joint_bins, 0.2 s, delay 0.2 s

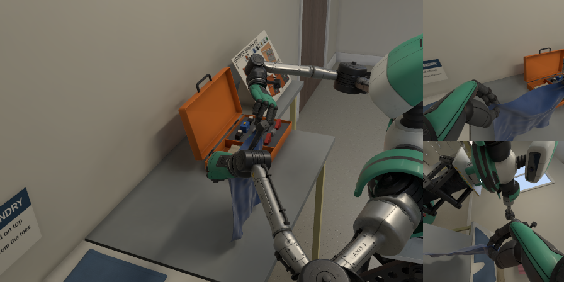R joints 92 44 -73 80 143 -91 -115, 480 -92 1102, 13 58 -80, -84 49 22, 0, tips 16 43 122, 23 55 124, 6 54 123, -10 43 56, -22 42 51. L joints 62 72 -42 128 73 -56 64, 483 143 1095, 10 -55 -83, -99 1 -13, 0, tips 17 -43 122, 23 -56 124, 6 -54 124, -10 -43 56, -22 -42 51. Torso joints 260. Base. Camera 30 1117 1838, 39 -76 -51, -91 -42 -6

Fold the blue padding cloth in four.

128 128 128 128 128 128 128 0 128 128 128 128 128 128 128 128 128 128 128 128 128 128 128 128 128 128 128 128 128 128 0 128 128 128 128 128 128 128 128 128 128 128 128 128 128 128 128 128 128 128
